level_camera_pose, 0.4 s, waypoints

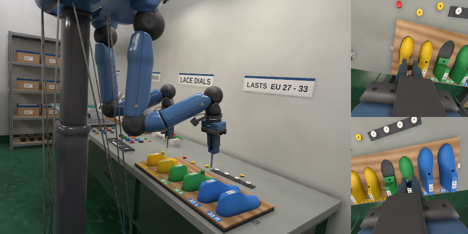R 181 260 931, 14 99 9, 60 -1 -80, 16. L -8 271 1152, 11 99 9, 60 1 -80, 16. Base. Camera 436, 1 15 99, 100 -9 0
R545565483514599509560499420016 L498568538511599509560501420016 B500500500

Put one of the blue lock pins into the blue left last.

R545565483514599509560499420000 L498568538511599509560501420000 B495444500
